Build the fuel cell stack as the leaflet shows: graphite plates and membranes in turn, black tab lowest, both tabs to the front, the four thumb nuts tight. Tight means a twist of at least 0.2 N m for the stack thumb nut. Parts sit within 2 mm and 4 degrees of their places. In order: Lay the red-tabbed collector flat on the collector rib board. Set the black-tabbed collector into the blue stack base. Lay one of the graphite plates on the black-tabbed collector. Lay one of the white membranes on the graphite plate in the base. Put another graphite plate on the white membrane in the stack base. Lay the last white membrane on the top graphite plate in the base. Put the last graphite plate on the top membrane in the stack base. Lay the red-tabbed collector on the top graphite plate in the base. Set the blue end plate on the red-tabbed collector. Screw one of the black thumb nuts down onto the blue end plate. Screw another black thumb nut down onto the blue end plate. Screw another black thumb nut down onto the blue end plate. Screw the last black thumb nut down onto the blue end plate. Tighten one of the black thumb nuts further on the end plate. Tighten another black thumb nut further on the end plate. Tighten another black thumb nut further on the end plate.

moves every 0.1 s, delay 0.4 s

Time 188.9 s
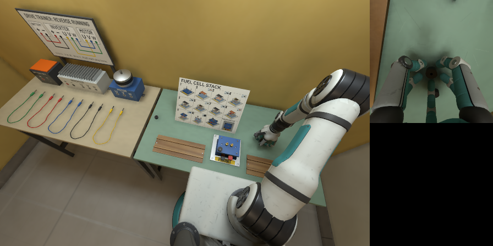C559 R625723349500600500566500575042t500471647i528491647m517523646r483523646l473491646e597570310

Rt500506500i493502500m496495500r504495500l505502501
Rt500506500i490503500m497496500r506492500l508503500
Rt500506500i495502500m497496500r503496500l506502500
Rt500505500i495502500m497496500r503496500l506502500
Rt500503499i496501499m498497499r502497499l503501499
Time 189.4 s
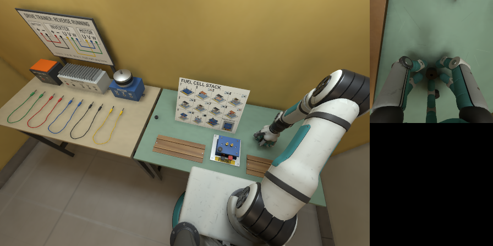C559 R625723350500600500566500575039t500473647i526491647m516522646r484523647l474491647e597570311

Rt500509496i487504494m493490495r508489495l512504494
Rt500501500i499500500m499498500r501498500l502501500
Ri498501500m500499500r501499500l502501500
Rt500503498i494502497m497496497r503495497l506502497
